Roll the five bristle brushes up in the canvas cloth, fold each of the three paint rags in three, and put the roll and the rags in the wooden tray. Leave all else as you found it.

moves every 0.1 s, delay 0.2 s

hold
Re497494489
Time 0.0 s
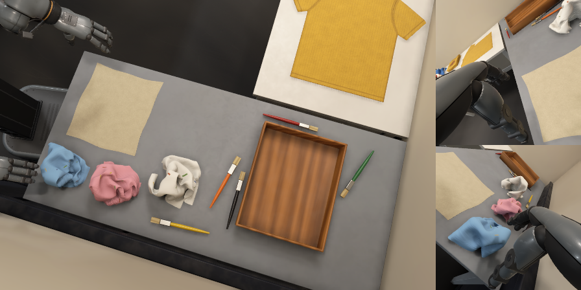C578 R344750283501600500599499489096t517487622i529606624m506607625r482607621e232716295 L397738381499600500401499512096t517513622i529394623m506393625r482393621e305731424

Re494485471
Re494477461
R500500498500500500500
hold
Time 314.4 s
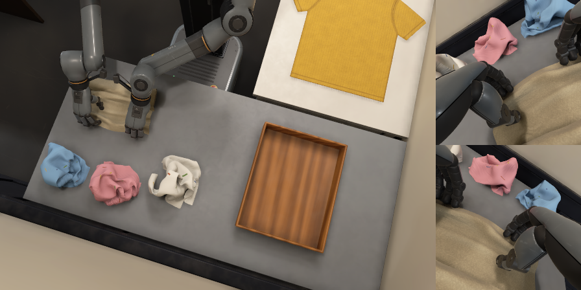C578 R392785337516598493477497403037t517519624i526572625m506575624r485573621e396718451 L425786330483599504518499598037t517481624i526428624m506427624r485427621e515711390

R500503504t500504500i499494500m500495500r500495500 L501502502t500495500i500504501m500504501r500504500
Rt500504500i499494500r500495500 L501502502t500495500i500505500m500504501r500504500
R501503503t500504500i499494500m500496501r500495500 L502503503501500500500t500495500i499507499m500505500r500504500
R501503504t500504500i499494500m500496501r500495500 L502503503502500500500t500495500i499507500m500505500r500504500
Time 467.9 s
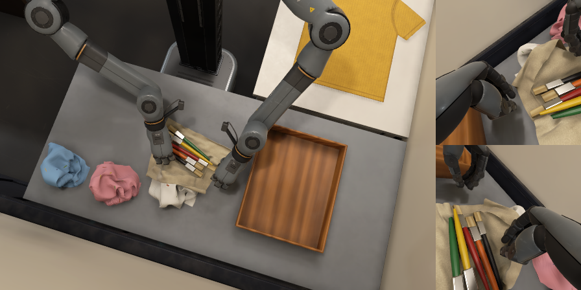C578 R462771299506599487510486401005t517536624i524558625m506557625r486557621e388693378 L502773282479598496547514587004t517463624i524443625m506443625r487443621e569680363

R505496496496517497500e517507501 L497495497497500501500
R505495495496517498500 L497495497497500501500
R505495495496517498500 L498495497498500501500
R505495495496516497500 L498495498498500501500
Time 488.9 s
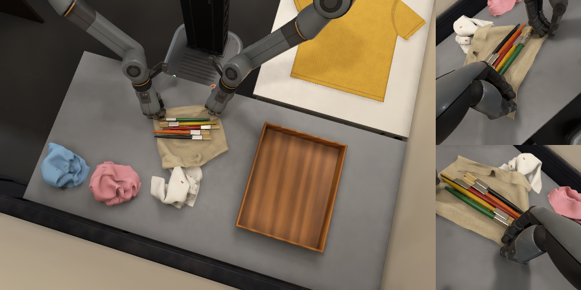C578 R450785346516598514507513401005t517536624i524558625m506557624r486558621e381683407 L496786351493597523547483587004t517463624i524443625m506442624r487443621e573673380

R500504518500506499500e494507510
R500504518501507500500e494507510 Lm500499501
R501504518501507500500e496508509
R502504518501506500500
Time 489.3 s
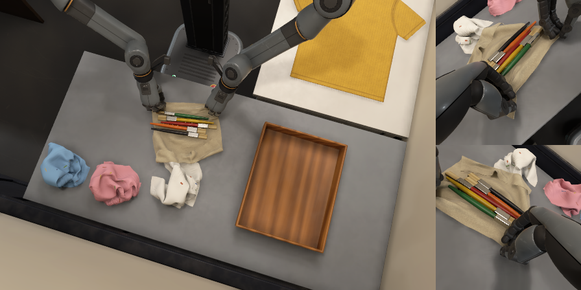C578 R450785353518598512498513401005t517536624i524558625m506557624r486558621e378685411 L496786351493597523547483587004t517463624i524443625m506443624r487443621e573673380

R503504518501506500500
R503504517501506499500
R504504517501506499500 Lm500499501
R504504517501506500500
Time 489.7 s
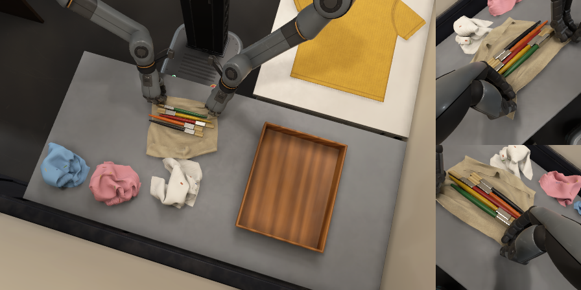C578 R451785359518598511489513402005t517536624i524558625m506557624r486558621e377687414 L496786351493597523547483587004t517463624i524443625m506443624r487443621e573673380

R504504516501505500500
R503504513500504500500
R502504509501503500500
R501504506501502499500
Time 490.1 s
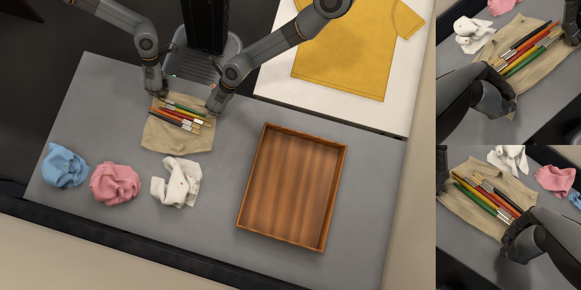C578 R453785365519598509481513403005t517536624i524558625m506557624r486557621e376691418 L496786351493597523547483587004t517463624i524443625m506443624r487443621e573673380

Rm500502502
R500504503
hold
Rm500502502
hold
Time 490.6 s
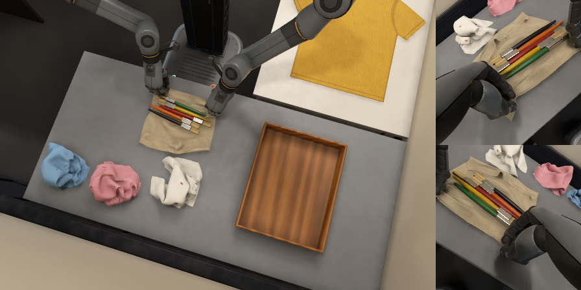C578 R453785367520598509479513403004t517536624i524558625m506557624r487557621e376692419 L496786350493597523547483587004t517463624i524443625m506443624r487443621e573673380

hold
R500502502m500503502
R500500502e500497498
R500497501500500500500
R500496500497500501500
R501496499492501502500m500500499
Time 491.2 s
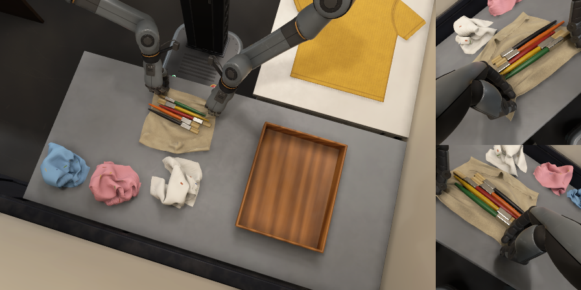C578 R453785367520598509479514403005t517536624i524558625m506558626r486558621e376691419 L496786350493597523547483587004t517463624i524443625m506443625r487443621e573673380

R501498498488501503500m500499498
R501499498485501504500m500498498
R502500498484501504500e507512506 Lm500498501
R502501498484501504500
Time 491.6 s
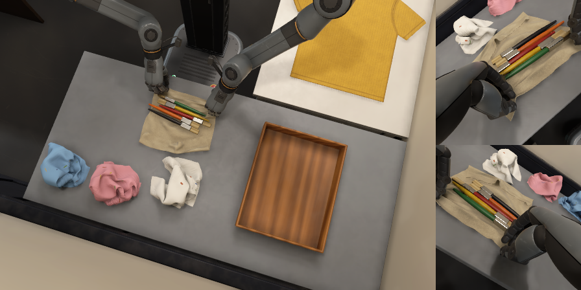C578 R453783366517599496478499403005t517536624i524558625m506558625r486558621e376693421 L496786350493597523547483587004t517463624i524443625m506443624r487443621e573673380

R502500497484500504500
R502500498484500504500
R501501498484501504500
R501502498485501503500e513510502
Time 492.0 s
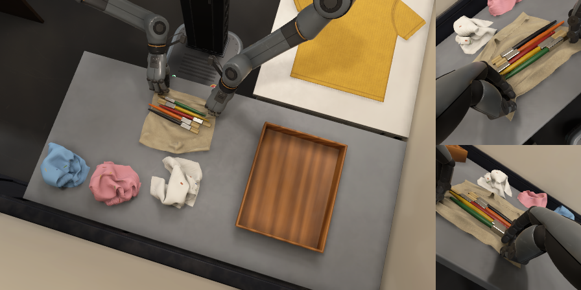C578 R454783364511595471477474406005t517536624i524558625m506557624r486558621e379699424 L496786350493597523547483587004t517463624i524443625m506443624r487443621e573673380

R501502498488500503500
R501503498493500502500
R501505500
R500505500
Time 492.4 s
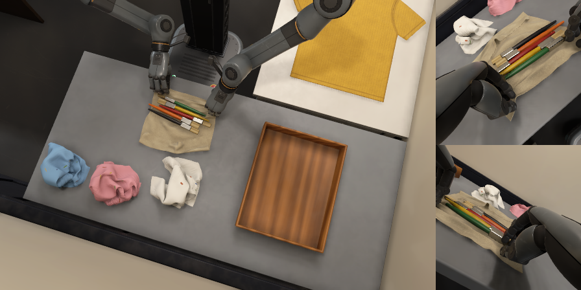C578 R454783363506588453478455414005t517536624i524558625m506557624r486558621e384703425 L496786350493597523547483587004t517463624i524443625m506443624r487443621e573673380

R500503500500500500500
hold
Lm500498501
hold
hold
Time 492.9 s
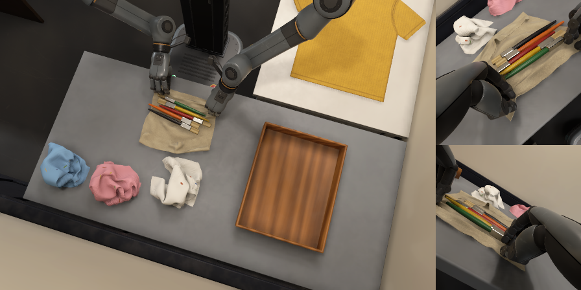C578 R454785363506587452478454414003t517537623i524558625m506557624r486558621e386704426 L496786351493597523547483587004t517463624i524443625m506443624r487443621e573673380

R500501498502500499500t499493500i500504500m500505500r500505500
R499501497503500499500t499485500i501510500m500511500r499510500 Lm500497502
R499500496505500499500t500478500i501515500m500515500r499515500
R499501496506500499500t500477500r499511500
R499502497506500499500t499478500
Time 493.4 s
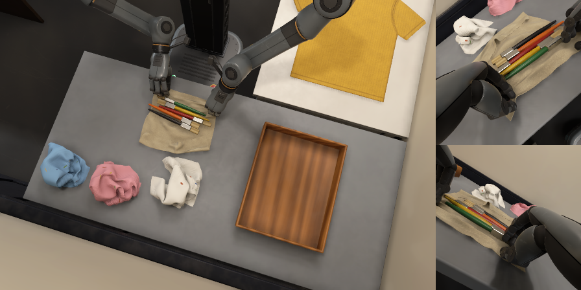C578 R454785362507589454477457413014t517533622i525564624m506564624r486564621e385704425 L496786351493597523547483587004t517463624i524443625m506443625r487443621e573673380

R499503497506500498500t499480500
R499503497506500498500t498482501
R499503497506500499500
R499504497506500499500t498486502 Lm500497501
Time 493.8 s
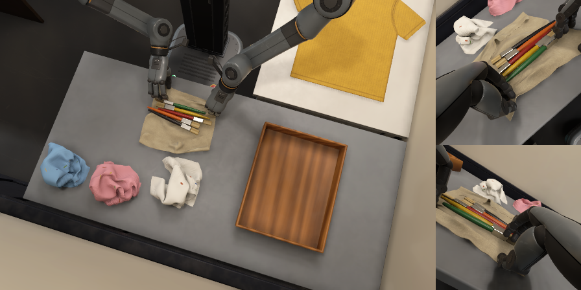C578 R454784360509592462476465409036t518520621i526573625m506573624r485573621e383702424 L496786351493597523547483587004t517463624i524443625m506443625r487443621e573673380

R498504497506500499500t498488502
R498504497506500499500t498489502e498495495
R499504498506500498500t498491502m500500501
R499504498505500499500t498493501m500501501 Lm500498501
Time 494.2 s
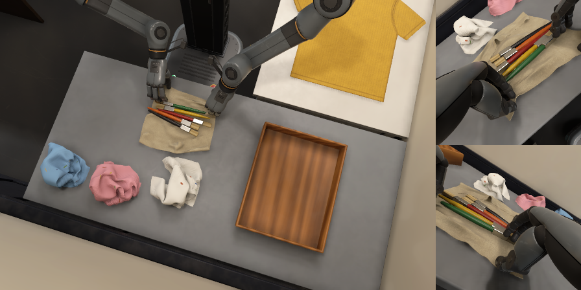C578 R453784359510595469476472407040t518516623i526573624m506573624r485573621e382700423 L496786351493597523547483587004t517463624i524443625m506443625r487443621e573673380

R499504498504500499500t498494501
Rt498496500
R499504500501500500500t498497500
Rt498499500
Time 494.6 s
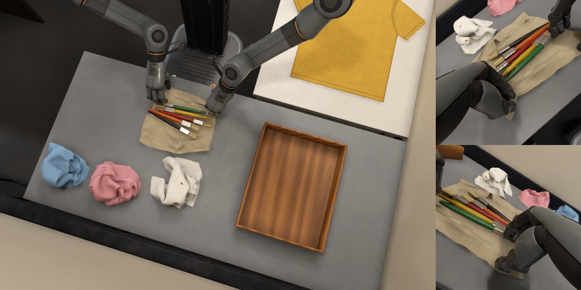C578 R453784358513596477475480405042t517514624i526573624m506572625r485573621e381698422 L496786351493597523547483587004t517463624i524443625m506443625r487443621e573673380

Rt499500500
Rt499501500
R499502501t499502500m500502500 L500500500
R499501501t499502500 L500498500
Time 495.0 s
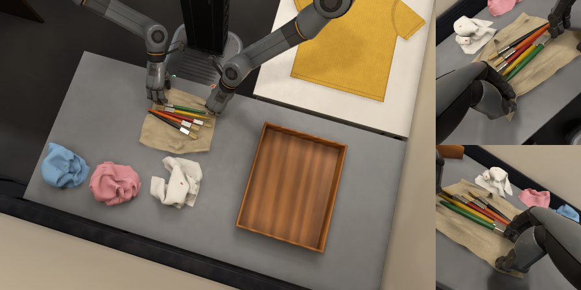C578 R453784358513597477475481405041t517515624i526573624m506572625r485573621e381698422 L496786351493597523547483587004t517463624i524443625m506443625r487443621e573673380

R500498502t499502499 L500496499
R500496503501500500500t499503499 L500495498m500501500
R501496504505500499500t500503499 L499496497500498500500m500502499
R502497503509500497500t501502500m500499500 L499498495500497499500
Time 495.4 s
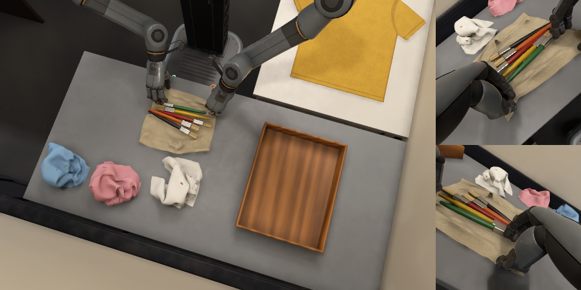C578 R453783359512597478476481405039t516518624i526573624m506574625r485573621e380698422 L496785350493597523546483587005t517463624i524443625m506441626r487443621e573672380

R502499502512500497500e496491493 L499500493499496499500
R501500502513500497500 L500501492499496498500
R500501501512500497500 L500502492500496498500
R501502502511500497500 L500502493499496499500
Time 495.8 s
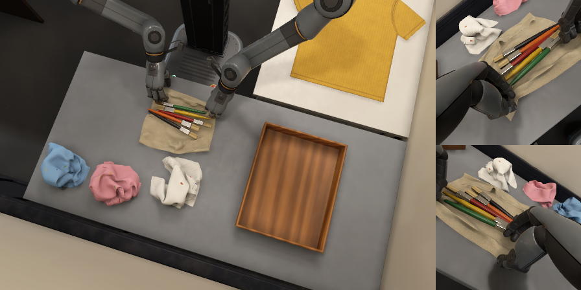C578 R454783361516598492475496403036t516520623i526573624m506573624r485573621e379695421 L496784348493597522542483589004t517463624i524443625m506443625r487443621e573672379

R501503501507500498500 L500503496
R501504501503500499500 L500504498500499500500
R500504500 L500504500
R499503500 L500503501
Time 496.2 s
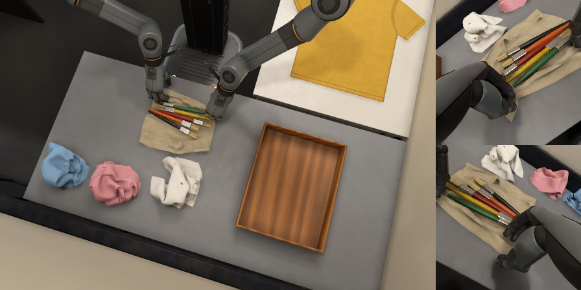C578 R454784362519598505475510404036t516520624i526573624m506573624r485573621e378693418 L496785345493598521538483591004t517463624i524443625m506443625r487443621e572673379

L500502500
R500501500
hold
hold
R500501500r500501500 Li500499500
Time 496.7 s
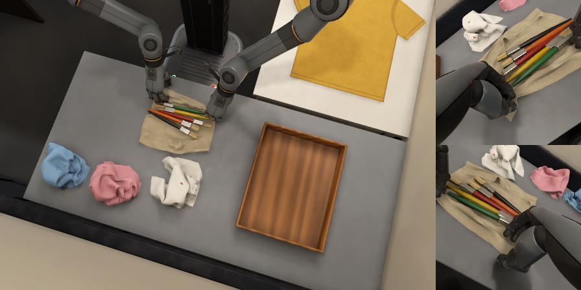C578 R454785362519598505475510404036t516520624i526573624m506573624r485573621e379693418 L496786345493598521537483591004t517463624i524444624m506443624r487443621e571674379

L500502501m500499501
R501502503e500499498 L501502503
R502502505 L502502506i500498501
R503502509 L503502510m500498501
R503502513 L504502513
R504502514 L505502515m500498501
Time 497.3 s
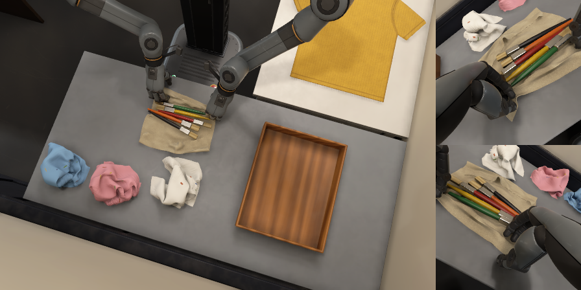C578 R455785363519598505475510404036t516520624i526573624m506573624r485574621e379693418 L496786346493598521538483591004t517463624i524443624m506444624r487443621e572674379

R504502514r500500501 L505502515e504499504
R504502514m500500501 L505503515
R504502514 L505503514
R505503515 L505503515i500501500
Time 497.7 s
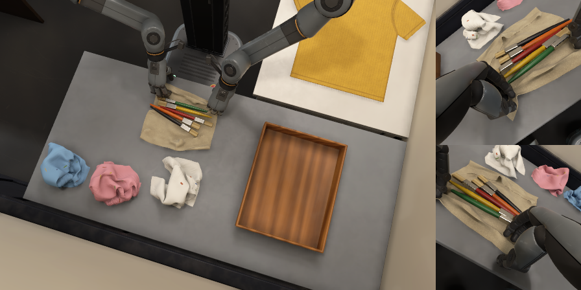C578 R456785367519598505475510404036t516520624i526573624m506573624r485574621e378695420 L498786351493598521537483591005t517463624i524442625m506443624r487443621e574674382

R505503515e500502503 L505503515
R504503515r500499500 L506503515
R504503514 L505503514
R503503511 L504503512
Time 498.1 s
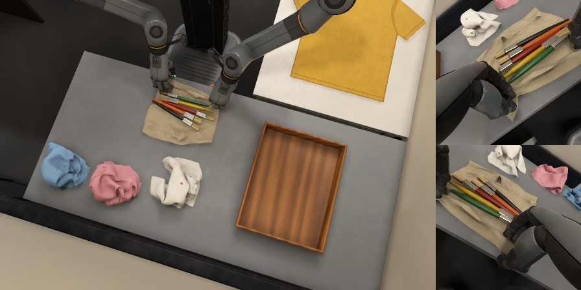C578 R458785374519598505475509404036t516520624i526573624m506573625r485574621e378696422 L499786357493598521538483591004t517463624i524443625m506443624r487443621e576674384

R503503509 L503503510
Li500500499
L502503503m500498502
Rm500500499
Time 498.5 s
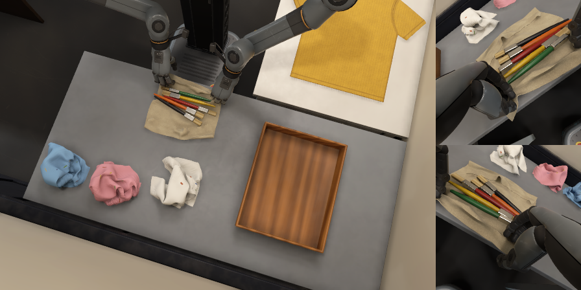C578 R459785378519598505475509404036t516520624i526573624m506573625r485573621e378697423 L501786362493598521538483591004t517463624i524443625m506443624r487443621e578674386

hold
L501502501i500499501
R500500501 L502500501m500497502
R500498501m500500501 L501498501
R500495499 L500496500m500497501
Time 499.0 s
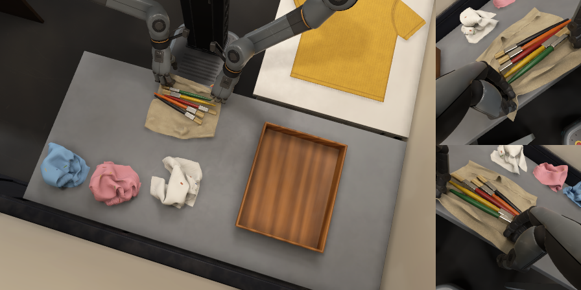C578 R459785378519598505475510404036t516520624i526573624m506573624r485573621e378697424 L501786362493598521538483591004t517463624i524443624m506444624r487443621e578674387

R500494497 L500495497
R498496494 L498496492m500501499
R497498492 L496498488
R498502493 L496501489m500502499
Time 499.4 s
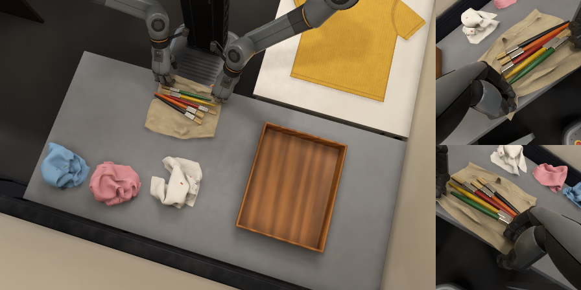C578 R459783378519598506475510404036t516520624i526573624m506573625r485573621e377696423 L501784362493598521537483591006t517463624i524442625m506441626r487443621e579672387

R499505496 L498505494
R499506498e502500497 L499506498
R500506500 L500506500
hold
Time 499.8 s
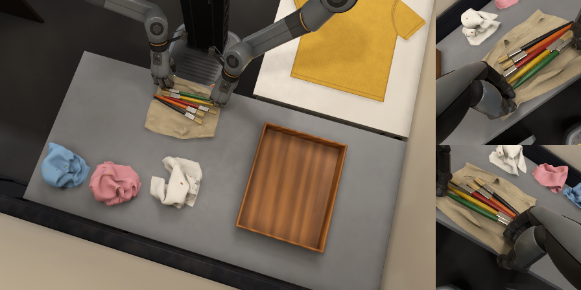C578 R458784375520598506475510404036t516520624i526573624m506573625r485573621e377696423 L500786358493597521537483591005t517463624i524442625m506442625r487443621e577673385

R500503502 L501503501
R501503503m500501500r500501500 L502503503
R502503506 L502502506e500499500
R502503508 L503502508m500498501
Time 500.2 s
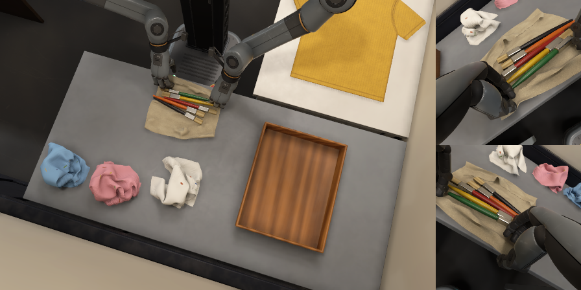C578 R458785375519598505475510404036t516520624i526573624m506573625r485573621e378696422 L500786358493598521538483591004t517463624i524443625m506444624r487443621e577674385

R502503508 L503502509
R502503508 L503502509
R503503509 L503502508
R503503509r500499500 L503502508m500498501
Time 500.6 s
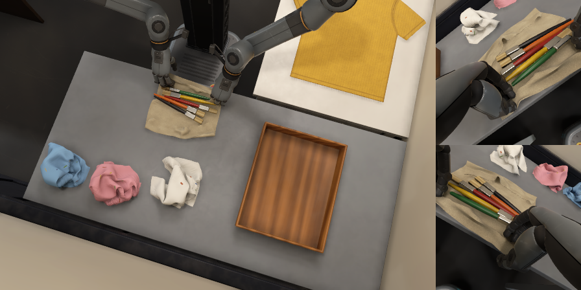C578 R459785377519598505475509404037t516520624i526573624m506574624r485574621e378696423 L500786360493598521538483591004t517464624i524443625m506444624r487443621e577674386

R503503508m500499500 L503503508
R502502507 L503503508
R502502506 L503502507m500498502
R501502504 Li500500499
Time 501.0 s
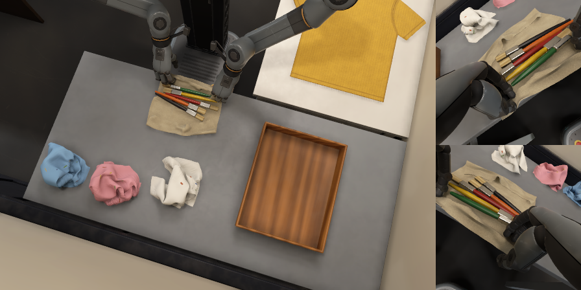C578 R460785380519598505475509404036t516520624i526573624m506573624r485574621e378697424 L501786363493598521538483591004t517464624i524443625m506443624r487443621e578674387

Lm500498502
hold
Li500500501
Rm500500501
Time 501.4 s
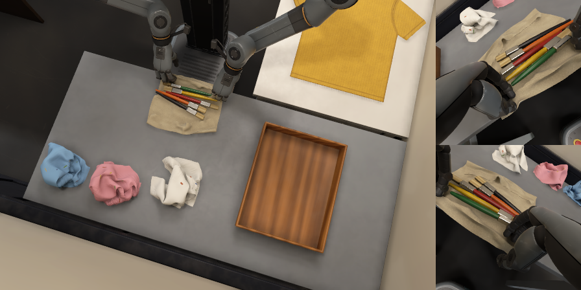C578 R460785381519598505475510404036t516520624i526573624m506573624r485573621e378698425 L502786364493598521538483591004t517464624i524443624m506444624r487443621e579674388

Lm500497501
hold
hold
R500500501 L501501501m500497502
